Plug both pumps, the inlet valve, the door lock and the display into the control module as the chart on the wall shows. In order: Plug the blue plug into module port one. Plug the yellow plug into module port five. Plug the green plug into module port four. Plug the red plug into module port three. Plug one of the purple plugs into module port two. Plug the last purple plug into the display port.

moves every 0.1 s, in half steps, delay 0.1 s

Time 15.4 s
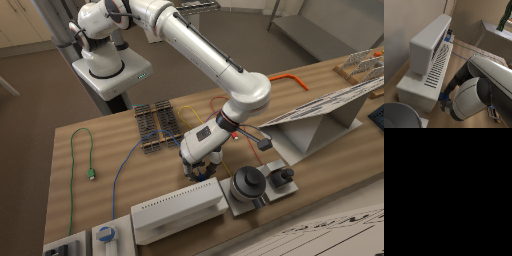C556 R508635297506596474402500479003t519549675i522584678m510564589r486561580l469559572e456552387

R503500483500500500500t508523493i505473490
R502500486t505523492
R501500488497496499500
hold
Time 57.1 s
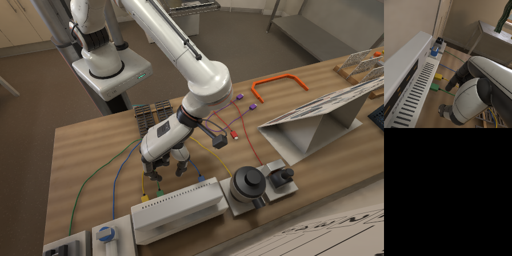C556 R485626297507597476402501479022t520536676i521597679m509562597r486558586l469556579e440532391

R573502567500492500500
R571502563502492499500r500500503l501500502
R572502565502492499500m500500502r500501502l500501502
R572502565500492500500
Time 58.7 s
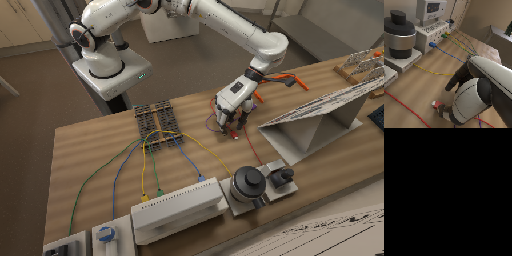C556 R540639345510597476409499459022t521536676i522598679m509562605r486557594l470555585e467550411

R499506503
hold
R497498499
hold
hold
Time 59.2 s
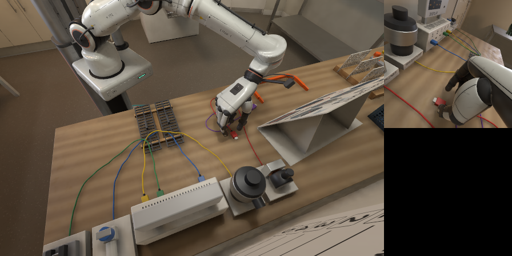C556 R540641345510597477409500458022t521536676i522598679m509562605r486557594l470555585e468551411

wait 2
R495498498
hold
R497498499
hold
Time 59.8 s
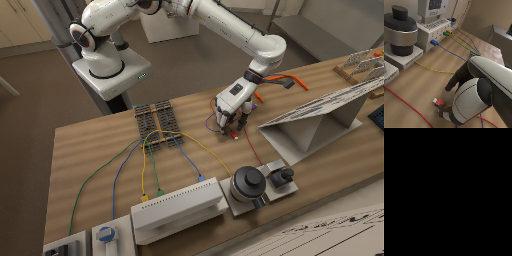C556 R540641345510597477409500458022t521536676i522598679m509562605r486557594l470555585e468551411

hold
R499504503
R500510504
R500516504
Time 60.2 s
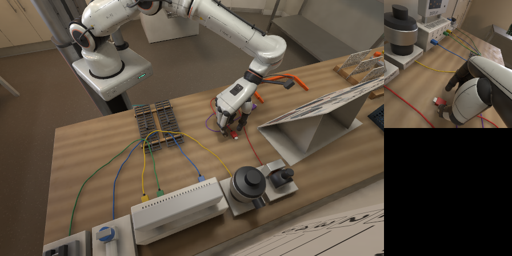C556 R540641345510597477409500458022t521536676i522598679m509562605r486557594l470555585e468551411

R499514503499502498500
R498510501
R497504499
hold
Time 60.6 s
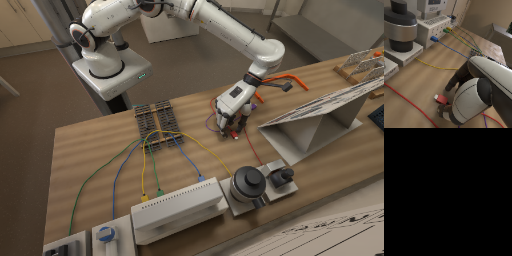C556 R541645346511597476409500459022t521536676i522598679m509562605r486557594l470555585e469553411

R496498500
hold
hold
Rt501502500i500495499
Rt501504500i500493499
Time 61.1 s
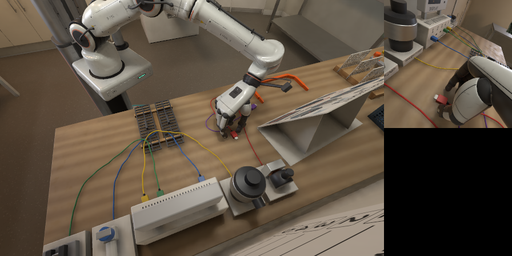C556 R541645346511597476409500459022t521536676i522598679m509562605r486557594l470555585e469552411

hold
Rt500503500i500496500
Rt500503500i500497500
Ri500496500
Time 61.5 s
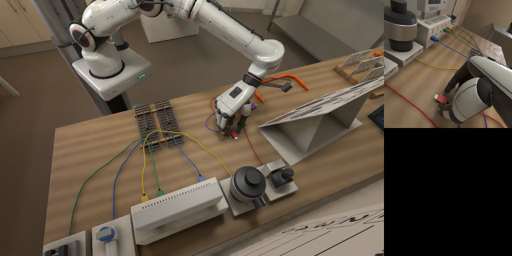C556 R541645346511597476409500459015t522540676i522591678m509562605r486557594l470555585e469552411

Rt500503500i500496500
Rt499504500i500496500
Ri500496500
Rt499504500i500496500
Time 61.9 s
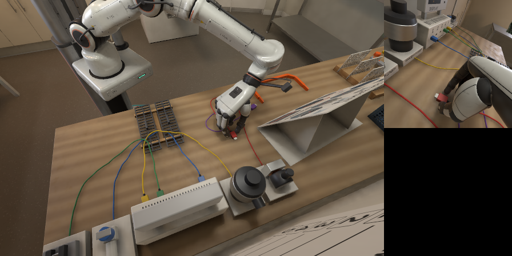C556 R541645346511597476409500459009t522543676i522586678m509562605r486557594l470555585e469552411

Rt500504500i500496500
Rt501500500i500499500
Rt501503499i501496499m500500498r500501498l500500499
Rt501507498i502492497m500499495r500500496l501500496
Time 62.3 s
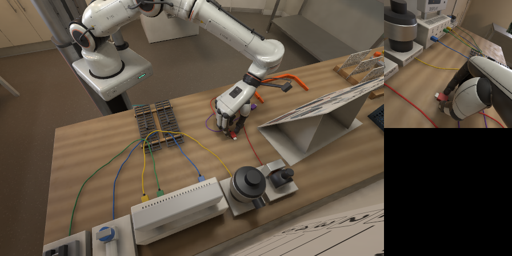C556 R541645346511597476409500459006t522545677i522584678m509562605r486557593l470555585e469552411

Rt500510497i501491497r500500496l501501496
R488498497m500500495r500500496l501501496
R479498493500498500500t501510498i501492498m500500495r500500496l501501496
R476498492t501510498r500500496
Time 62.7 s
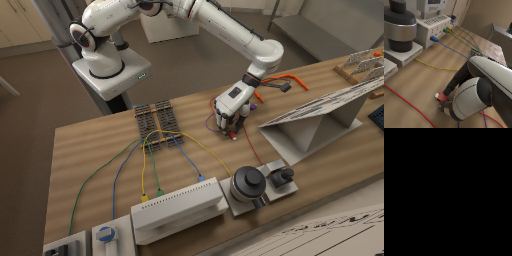C556 R539645345511597476409500459004t521546676i522582678m509562599r486557588l470556580e468552411

R481498494i501491497m500500496r499501496l500501497
R489498496m500500496r499501496l500501497
R495500498
Rm500500496r500501497l500501497
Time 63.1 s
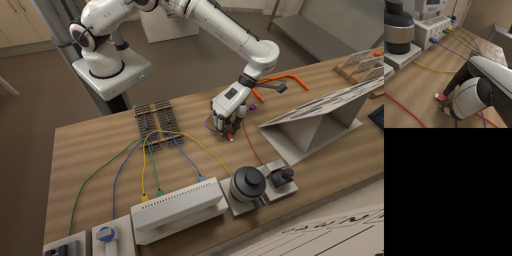C556 R537645344511597476409500458004t521546677i523582678m509562594r486558583l470558576e466548410

hold
Rt501507498i501494498
Rt500502499i500498499m500500501r500500501l500500501
Rt500499500i500501500m500500502r500499502l500499502
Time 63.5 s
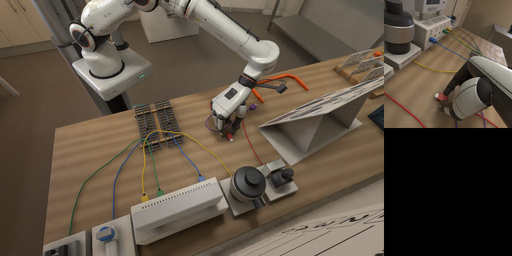C556 R537645344511597476409500458004t521546676i522582678m509562591r486558581l469559573e466548410

Rt500499500i500501500
Rt500498500i500502500
Rt500498500i499502500
Rt500495500i499507500m500500502r500500501l501500501
Rt500490500i499512500m500498505r500501505l501499505
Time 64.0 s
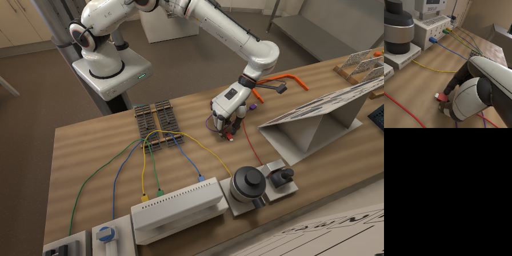C556 R537645344511597476409500458008t521543677i522585678m509562593r486557583l469558575e466549410

Rt500493500m500497506r500500506l501498506
Rm500498505r500498504l501499506
Rt501500500m500500503r500499504l501499503
Ri500501500m500501503l500500503
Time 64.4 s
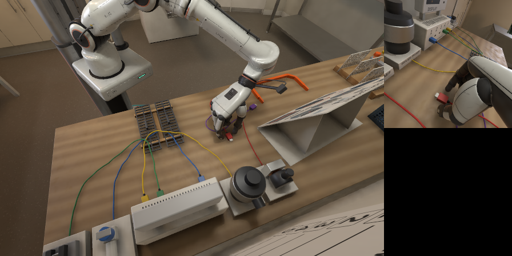C556 R537645344511597476409500458021t521535677i522596678m509559600r486557589l470556581e466549410

Rr500500503
Rm499501503r500501502
hold
Rm500501502
Rm500501502r499500501
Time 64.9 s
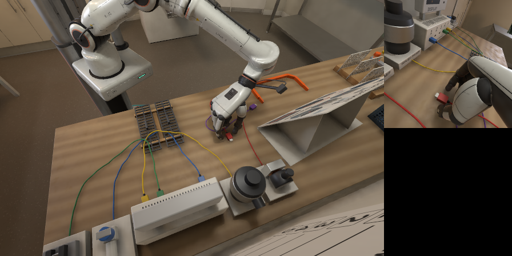C556 R537645344511597476409500458022t521535677i522598678m509561604r486557593l470556584e466549410

Rm500501502
R498498501500502500500m500501501
R501500502500504500500
R501500502500504500500
R500498500
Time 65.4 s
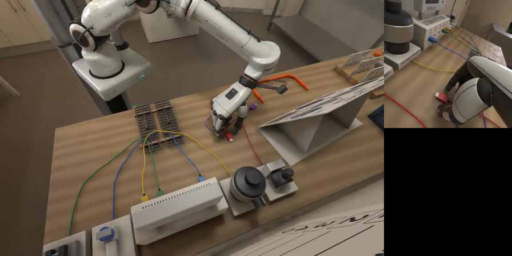C556 R537645344510597476408500460023t522535677i522598678m509561605r485557594l469556584e467550410

R500498500
hold
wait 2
Rt500505500i500496500
hold
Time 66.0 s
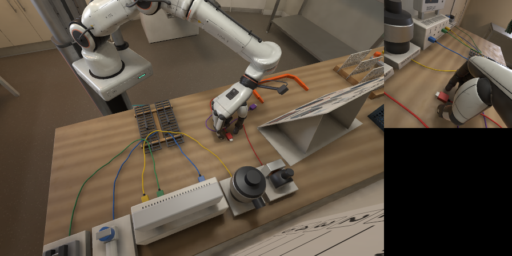C556 R537645344510597476408500460023t522535677i522598678m509561605r485557594l469556584e467550410

Rt500504500i500496500
Rt500504500i500495500
Rt500504500
Rt500504500i500495500
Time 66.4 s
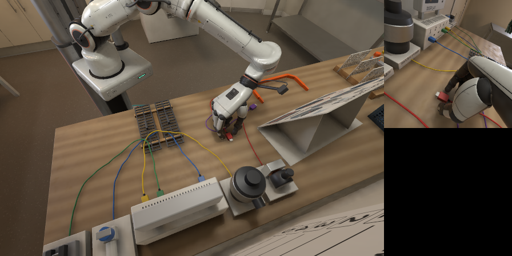C556 R537645344510597476408500460015t522541677i522593678m509561605r485557594l469556584e467550410

Rt500504500i500495500
Rt499504500i500495500
Rt499504500i500495500
Rt499504500i500495500
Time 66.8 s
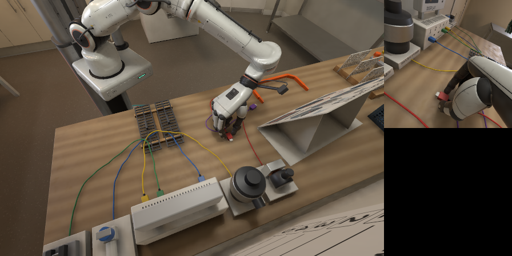C556 R537645344510597476408500460006t522546677i522587678m509562605r485557594l469556584e467550410

Rt501504499i501495499
Rt501513496i502486495m500500496r500501496l501500497
Rt503522492i504478491m500499495r500500496
Rt503524491i504477491m500500495r500500496l501501496
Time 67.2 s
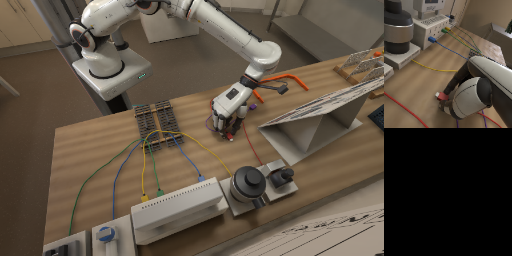C556 R537645344510597476408500460004t521547677i522584678m509562604r486557593l470556584e467550410

R497492499t503525491i504477491m500500495r500500496l501501496
R497480499m500500495r500501496
R494462496m500500496r500501496l500501497
R491440491500502500500m500500496r500501496l500501497
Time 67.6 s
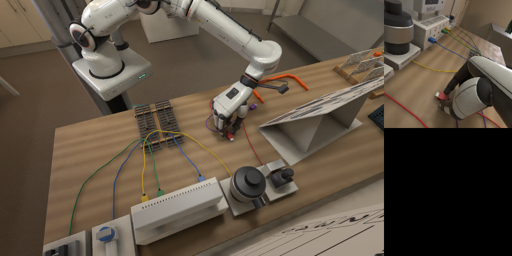C556 R537644344510597476408500460002t521548676i522583678m509562597r486557587l470557579e467550410

R487424482m500500496r500501496l500501497
R482418473m500500496r500501496l500501497
R476420465500502500500m500501496l500501497
R469424459r500502498
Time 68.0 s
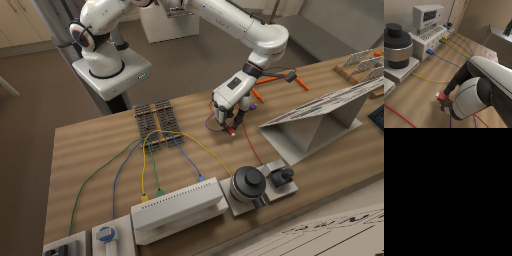C556 R535629341510597476408500461002t521548676i522583678m510562592r486558582l469559575e463544410

R456438455500504500500m500502498
R441458451
R430478447r499502499
R424492448500502500500
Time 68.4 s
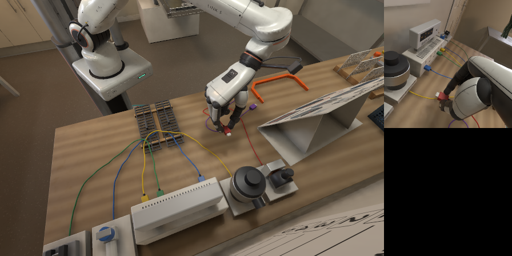C556 R526616331510597476407500463004t521549676i522583678m510564589r486560580l469559573e456538407

R422498449
R422498449498504501500
R422498449
R422498449
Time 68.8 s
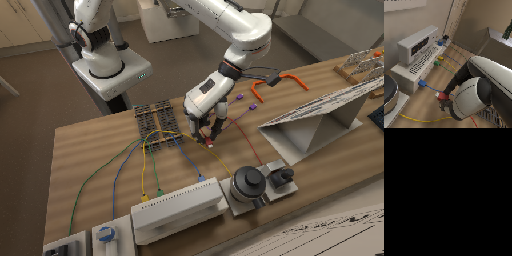C556 R510615319510597476407501464004t521549676i522583678m510564589r485561580l469559572e447530404

R423504451501502502500
R424514453501504502500
R429532459
R437548466498502501500
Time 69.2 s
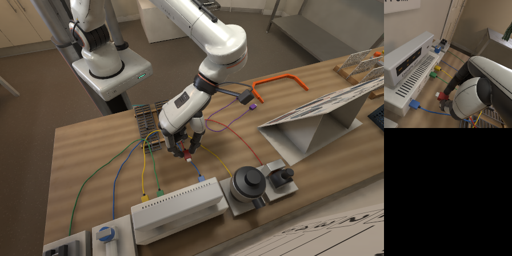C556 R494617308509597477406501465004t521549676i522583678m510564589r485561580l469559572e439526401

R451560468
R467562465498502501500
R487550464
R502534463500502500500
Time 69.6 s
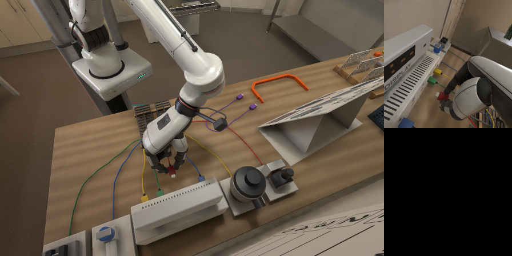C556 R483629300509597476406500466004t521549676i522583678m510564589r485561580l469559572e437527396

R507518470
R506510479
R504502489
hold
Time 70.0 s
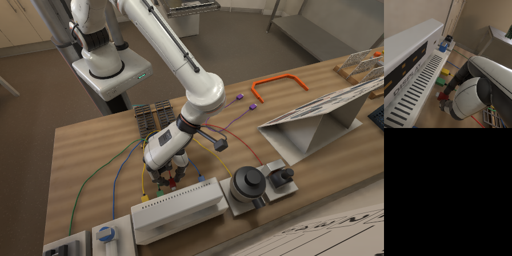C556 R484635293508597476405500467004t521549676i522583678m510564589r485561580l469559572e441533391

hold
hold
hold
hold
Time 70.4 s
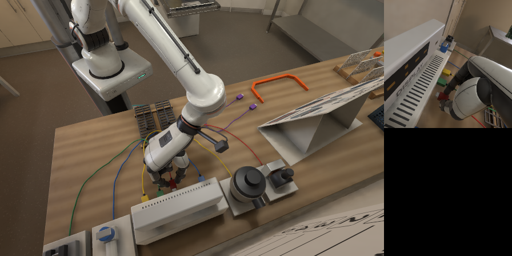C556 R484635293508597476406500467004t521549676i522583678m510564589r485561580l469559572e441533390

R499498503
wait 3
R501498497499500498500t504526491i505475491
R502498495
R500498496499500498500
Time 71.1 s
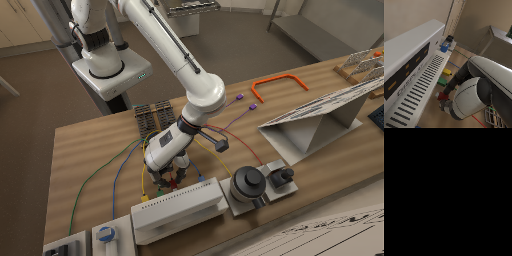C556 R485635293509597476406501467003t522549676i524584678m510564589r485561580l469559572e441533390

R500498496t504527491i502474490
R501496493
R501498493
R501498493
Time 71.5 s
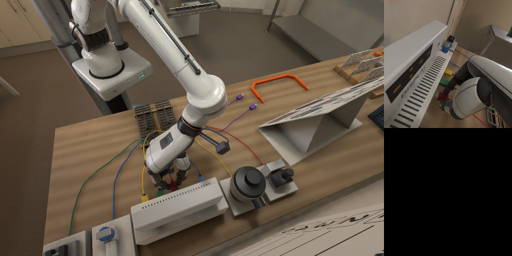C556 R485635291509596475406501467003t521549676i524584678m510564589r485561580l469559572e441534390

R501498493499502498500
R501498493499504498500
R503500492500508500500
R505500488500510500500t506525491i503473489
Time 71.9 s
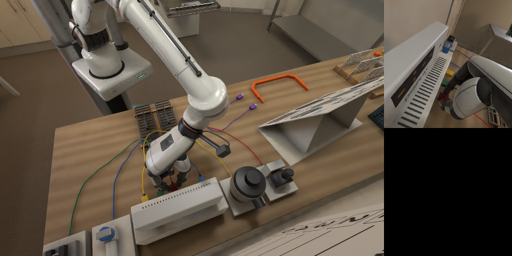C556 R486635290509596475405501470003t520550676i524584679m510564589r485561580l469559572e442535389

R509500487498512501500
R509502487498510501500
R508504485499506498500t509525491
R506502484
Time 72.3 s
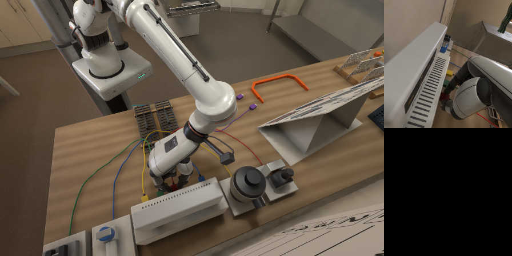C556 R487635289506597475402501478003t518550676i522585678m510564589r485561580l469559572e445540386

R505500482499496498500t506525491
R503502488
hold
hold
R500502496t503512496i502485495
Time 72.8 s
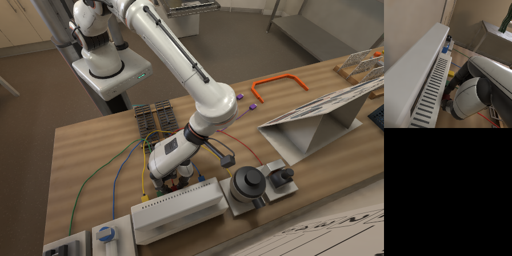C556 R487635287507597475403501477002t517551675i522585678m510564589r485561580l469559572e445541385

R500502500t501500500i500499500
R499500503t500499500i500501500
R499496503t500499500i500501500
R496486506t500498500i500501500
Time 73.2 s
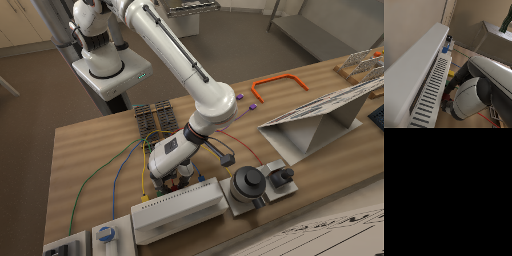C556 R487635287507596475403501477005t517549676i522587679m510564589r485561580l469559572e444541386

R497474512t500497500i499502500
R500462527500496500500t502491500i499508499m500497504r500497504l501498503
R506462544500488500500t503489501i499509499m500499505r500498504l501497505
R529470564500474500500t503491501m499499510r500497509l501498508
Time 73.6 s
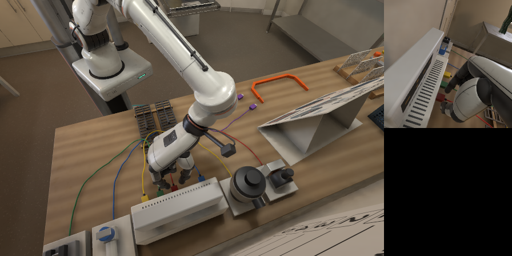C556 R487629291508596475403501474013t518543676i521593678m510562592r486559582l469558574e443537388

R553482577500460500500i500502500m499501507l500499505
R566494581498452501500t501498500m500500504r500500505
R570498579501452502500t501499500m500500503r500500503l501500502
R571500577501452502500m500500503r500500503l501500502
